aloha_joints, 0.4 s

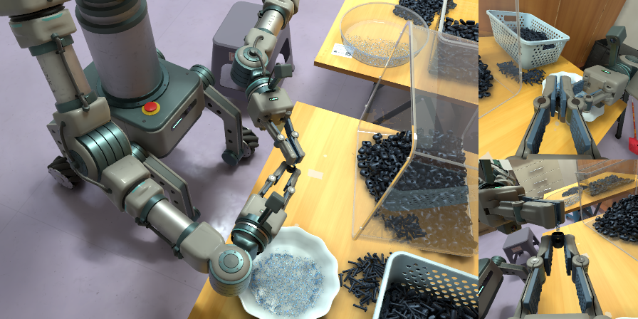R joints 43 17 2 63 102 -101 101, 550 -179 123, -3 100 -4, 96 2 -26, 14. L joints 58 14 -80 99 -39 -42 91, 551 -159 162, 78 -62 -13, -59 -78 21, 3. Torso joints 106. Camera 736 -632 841, -32 50 -81, 86 50 -3
[1.007, 0.240, -1.402, 1.723, -0.677, -0.730, 1.593, 0.04, 0.749, 0.298, 0.041, 1.102, 1.775, -1.766, 1.766, 0.15, 0.106]

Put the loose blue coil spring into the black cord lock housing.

[0.988, 0.237, -1.400, 1.710, -0.705, -0.719, 1.605, 0.00, 0.749, 0.298, 0.041, 1.102, 1.775, -1.766, 1.766, 0.00, 0.106]
